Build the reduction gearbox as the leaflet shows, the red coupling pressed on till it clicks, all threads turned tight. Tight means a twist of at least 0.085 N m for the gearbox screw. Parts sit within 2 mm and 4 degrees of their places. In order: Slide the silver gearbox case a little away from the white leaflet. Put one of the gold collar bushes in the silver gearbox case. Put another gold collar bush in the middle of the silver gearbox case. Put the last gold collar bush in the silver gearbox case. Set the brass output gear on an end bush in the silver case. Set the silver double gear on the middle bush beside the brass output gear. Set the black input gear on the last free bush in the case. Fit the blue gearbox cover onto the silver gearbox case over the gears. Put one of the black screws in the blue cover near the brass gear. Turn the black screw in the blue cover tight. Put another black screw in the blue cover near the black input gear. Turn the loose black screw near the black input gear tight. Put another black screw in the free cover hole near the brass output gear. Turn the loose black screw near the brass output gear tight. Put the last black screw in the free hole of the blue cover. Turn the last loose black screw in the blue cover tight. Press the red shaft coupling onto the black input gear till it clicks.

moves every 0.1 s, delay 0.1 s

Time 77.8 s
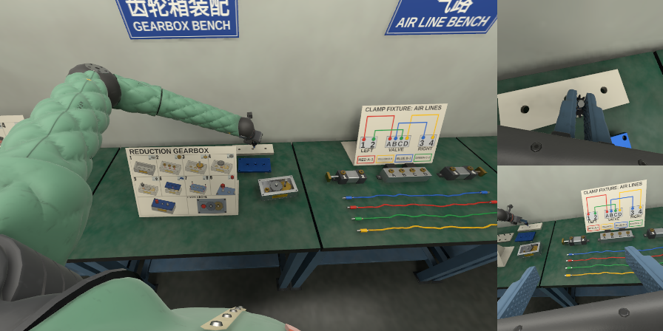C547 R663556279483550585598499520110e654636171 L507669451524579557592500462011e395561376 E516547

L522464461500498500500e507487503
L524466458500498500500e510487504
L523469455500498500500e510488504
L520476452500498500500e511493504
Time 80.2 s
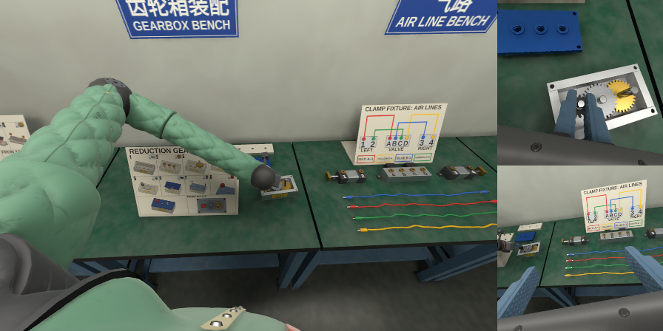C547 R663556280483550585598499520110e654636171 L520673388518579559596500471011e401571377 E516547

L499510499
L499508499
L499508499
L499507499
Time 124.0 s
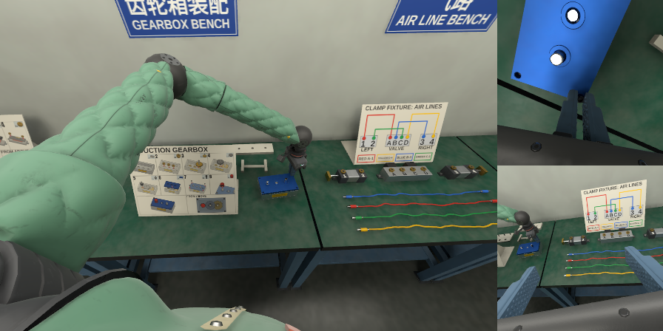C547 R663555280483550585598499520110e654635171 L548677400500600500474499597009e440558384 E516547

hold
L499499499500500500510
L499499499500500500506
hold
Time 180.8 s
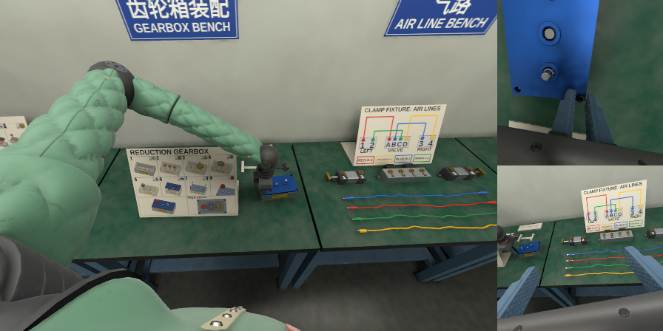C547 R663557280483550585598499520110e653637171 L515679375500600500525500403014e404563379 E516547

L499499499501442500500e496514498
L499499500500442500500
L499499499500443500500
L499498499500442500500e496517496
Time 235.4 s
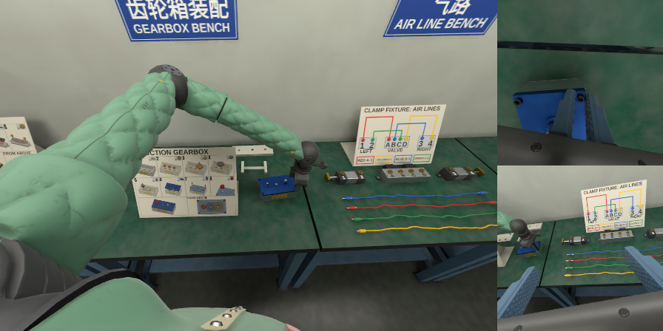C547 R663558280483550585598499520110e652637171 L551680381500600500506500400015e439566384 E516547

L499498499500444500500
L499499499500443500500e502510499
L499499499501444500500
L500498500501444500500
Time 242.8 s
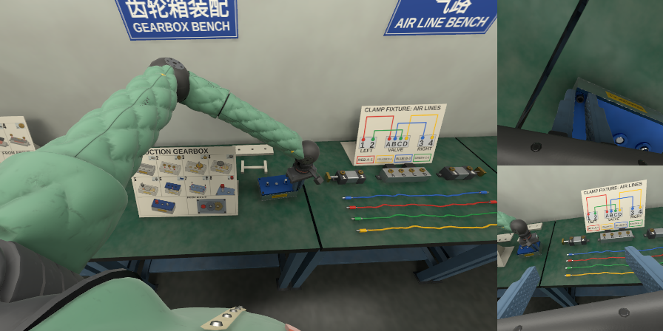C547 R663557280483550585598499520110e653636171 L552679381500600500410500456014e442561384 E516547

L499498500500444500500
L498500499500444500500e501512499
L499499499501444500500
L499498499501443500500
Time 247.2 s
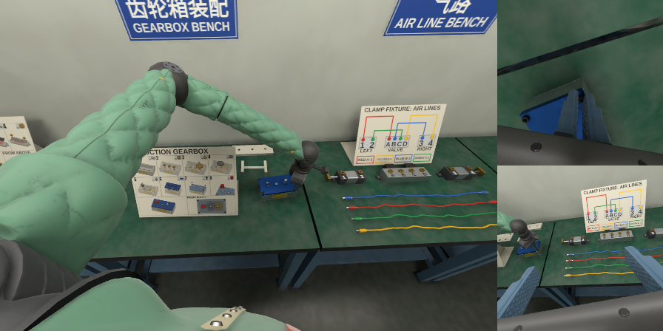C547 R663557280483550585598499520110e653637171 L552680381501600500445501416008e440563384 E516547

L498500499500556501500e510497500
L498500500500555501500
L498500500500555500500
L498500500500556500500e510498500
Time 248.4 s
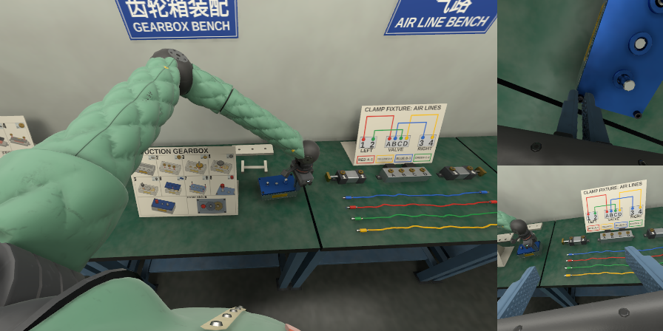C547 R663557280483550585598499520110e653636171 L552679381500600500487500599008e445555385 E516547

hold
hold
L499500499500500500510
L499500499500500500507
hold
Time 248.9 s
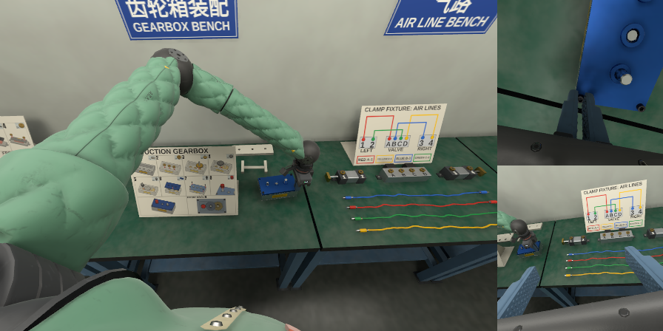C547 R663557280483550585598499520110e653636171 L552679381500600500489500599017e446555385 E516547

L499498500
L499497500500489499500
L499498499500469499500e503504500
Re500499501 L498499499500451500500
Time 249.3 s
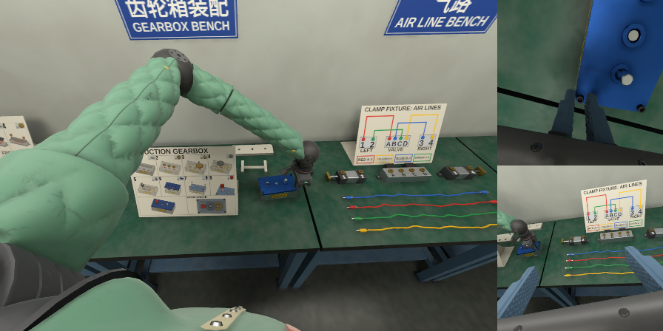C547 R663556280483550585598499520110e653636171 L552679381500600500479500598015e445555384 E516547

L499499499500443500500
L499497500500442500500
L498501499500442500500
L498498500500441499500
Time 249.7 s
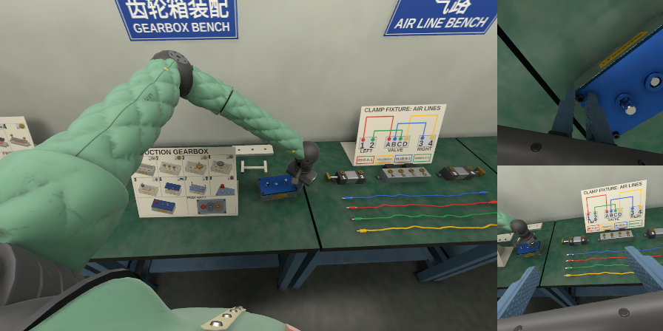C547 R663557280483550585598499520110e653637171 L552680381500600500415500552015e444557385 E516547

L499498499500442499500
L499498499500443500500e502510499
Re502499500 L499499499500442500500
L500499499500442500500e502507500
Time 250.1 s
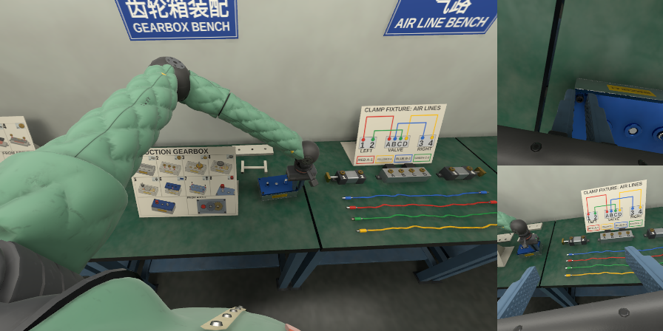C547 R663558280483550585598499520110e652637171 L552680381500600500404500471015e442561384 E516547

L499500499500442499500
L500497500500441500500
L498499499500442500500
L498499499500442500500e500510499
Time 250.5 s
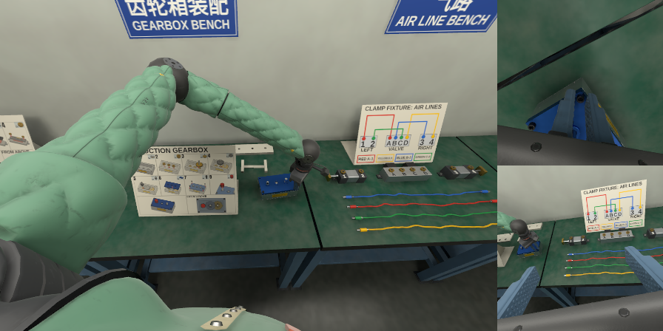C547 R663555280483550585598499520110e654635171 L552678381500600500457500410015e440562384 E516547

L498498499501441499500
L499499499500442500500
L499500499500441500500
L500498500500441500500e501512498
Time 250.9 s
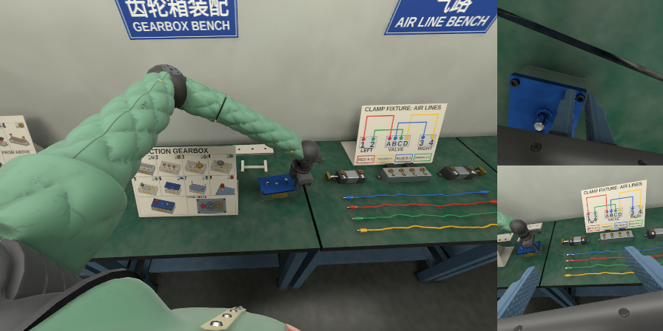C547 R663556280483550585598499520110e654636171 L552679381500600500539500408015e439566384 E516547

L499499499500441500500
L498499499500442500500e501510499
L498500499500442500500
L499498500500441500500
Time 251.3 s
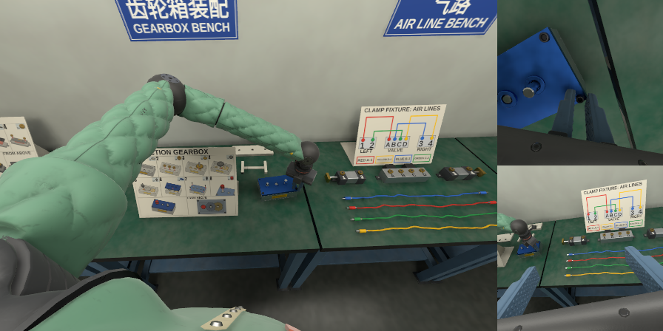C547 R663557280483550585598499520110e653636171 L552679381500600500594500467015e437570383 E516547

L499498500500440500500
L499499499501450500500e502511498
L499499499501472500500
hold
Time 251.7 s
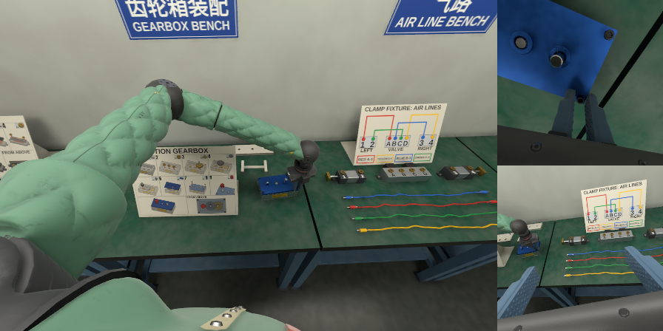C547 R663556280483550585598499520110e653636171 L552679381500600500591500541015e435574383 E516547

hold
hold
L499498499500500500485
hold
hold
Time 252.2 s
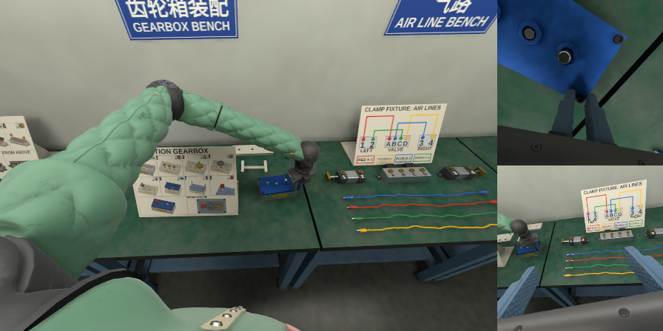C547 R663557280483550585598499520110e653636171 L552679381500600500590500544015e435574383 E516547

hold
hold
hold
L499499499500509499500
L499499499500530500500
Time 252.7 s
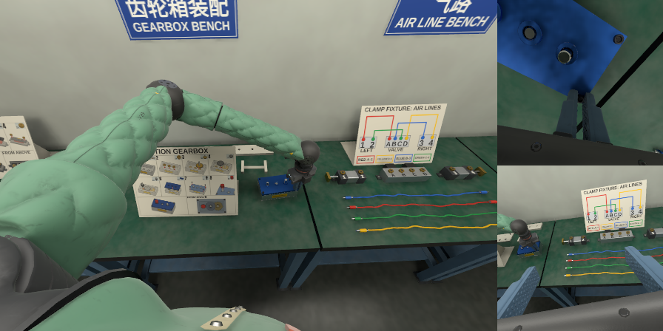C547 R663557280483550585598499520110e653636171 L552679381500600500590500543008e435574383 E516547

L499499499500549500500
L499499499500558500500e511489502
L499499499500559500500
L498499499500558500500
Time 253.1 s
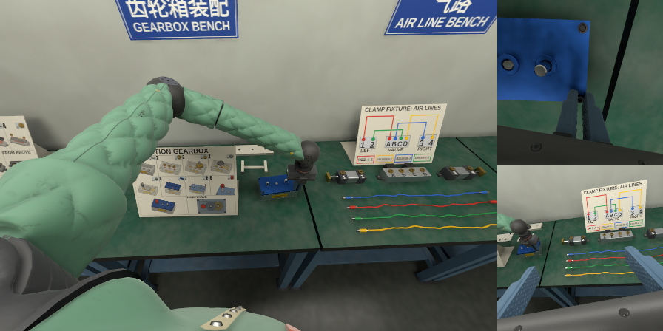C547 R663557280483550585598499520110e653636171 L552679381500600500597500476008e438570383 E516547

L498499499500559500500
L498499499500559500500e510492501
L499499499500558500500
L499499499500558500500
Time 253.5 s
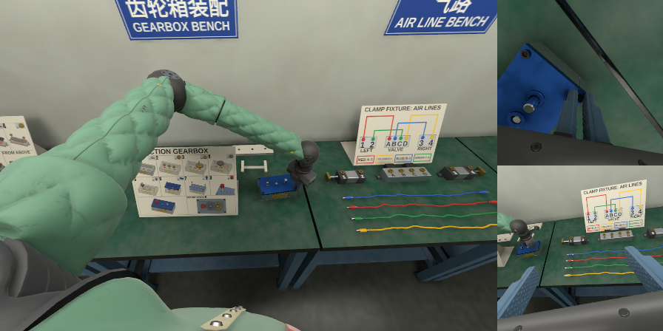C547 R663557280483550585598499520110e653636171 L552679381500600500546500411008e439566384 E516547

L499499499500558500500e510493501
L499499499500559500500
L499498499500559500500
L498498499500558500500
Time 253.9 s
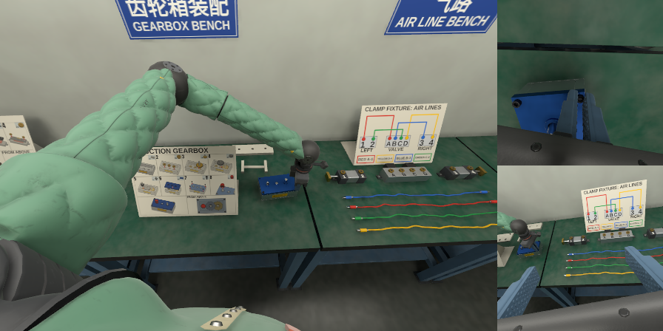C547 R663556280483550585598499520110e654636171 L552678381500600500474500403008e441562384 E516547

L498498499500557500500e509495500
L498498499500558500500
L499498499501558500500
L499498499501559500500
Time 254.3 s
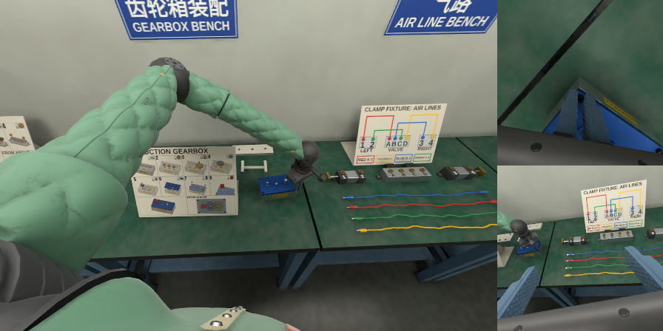C547 R663557280483550585598499520110e653637171 L552679381500600500407500463009e442559384 E516547

L499498499500559500500e510496500
L498498500500559501500
L499498500500560500500
L499498500500559500500e507499500
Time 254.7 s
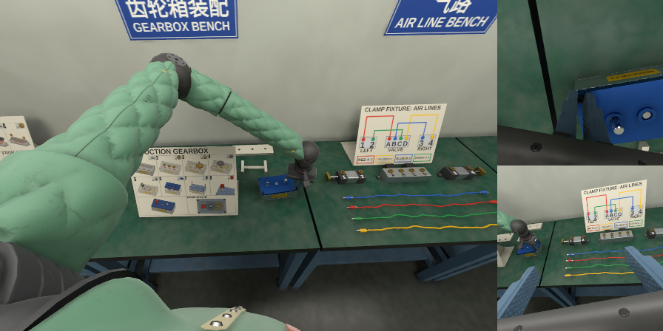C547 R663557280483550585598499520110e653636171 L552679381500600500411500546009e444557384 E516547

L499498500500558500500
L498498499501557500500e510497499
Re499498500 L498498499501550500500
L498498499500530500500
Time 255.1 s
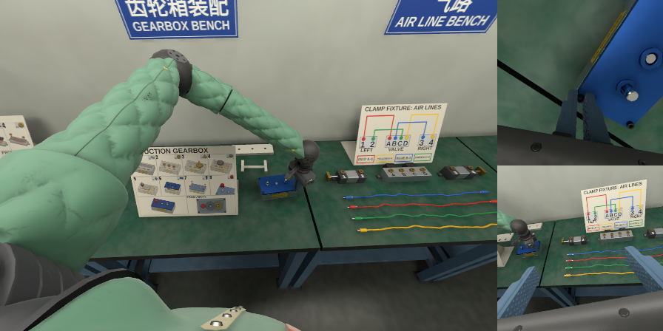C547 R663557280483550585598499520110e653636171 L552680381500600500463500593009e445556384 E516547

hold
hold
hold
hold
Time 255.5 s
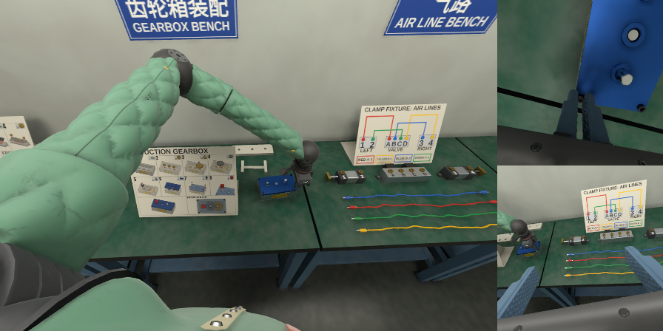C547 R663557280483550585598499520110e653636171 L552679381500600500489500599008e445555384 E516547

L499499500501500500516
hold
hold
L498500499
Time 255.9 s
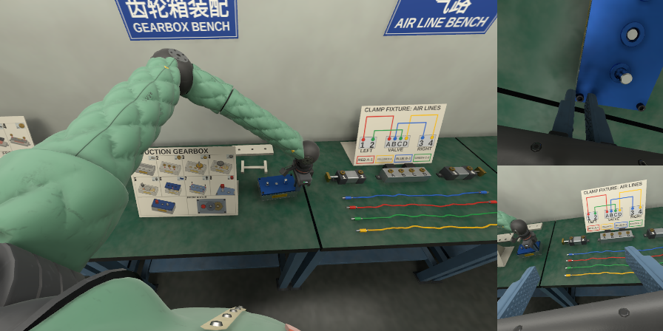C547 R663557280483550585598499520110e653636171 L552679381500600501489499599024e445555385 E516547

hold
L499493499
L499485499
L493479503500497500500
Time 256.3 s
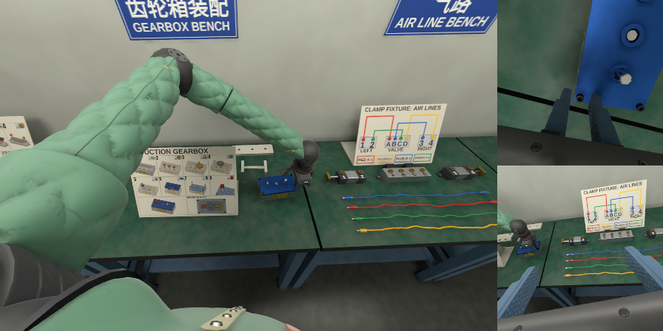C547 R663557280483550585598499520110e653636171 L552677381500600501489500599024e445553384 E516547

L484476509500493500500e486487500
L473478515500483500500e477487500
L467483519500471500500e473490499
Re501498500 L465488520499464500500e471495499
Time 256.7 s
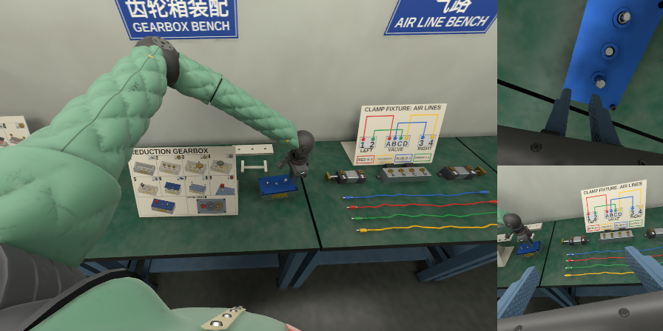C547 R662556280483550585598499520110e653636171 L542668387500600501465499594024e434546384 E516547

L468493518499463500500e473499498
L471493518500463500500e477499498
L470497517500462500500e479503498
Re500497500 L471495517500462500500e479500497
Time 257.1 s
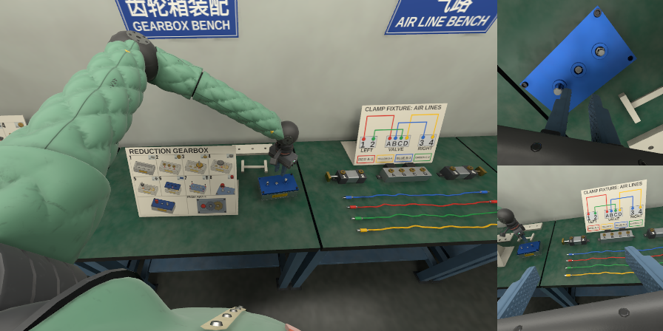C547 R663557280483550585598499520110e653637171 L530667394500600500422500563024e422546383 E516547

L468497518500461500500e477500496
Re505500502 L469499517500462500500
L470497518500462500500
L470498518500462500500
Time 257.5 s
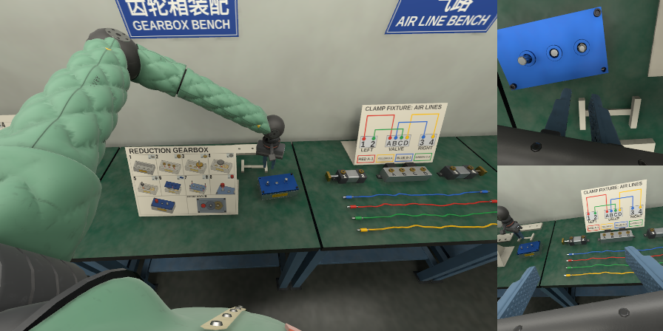C547 R663556280483550585598499520110e653636171 L518666402500600500401500511024e412544381 E516547

L469501516500462500500
L470499517500462500500
L470500517500463500500
L470501517500462500500
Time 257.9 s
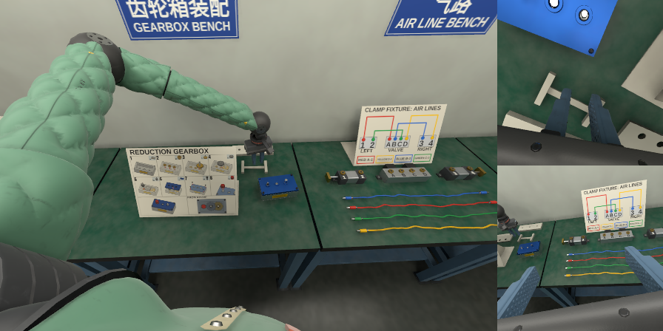C547 R663557280483550585598499520110e653637171 L508666409500600500407500464024e404545379 E516547

L469501518500462500500e484502495
L470501517500463500500
L470502517501462500500
L471503517500462500500
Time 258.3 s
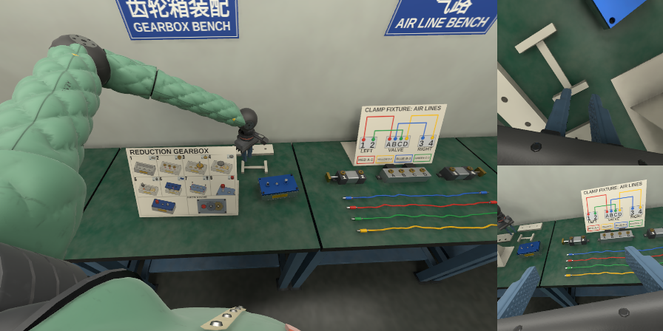C547 R663557280483550585598499520110e653637171 L494668417500600500445500417024e394546376 E516547

L470503518500462500500e489506496
L469503518500461500500e490503496
L470503517500462500500
L471505517500463500500
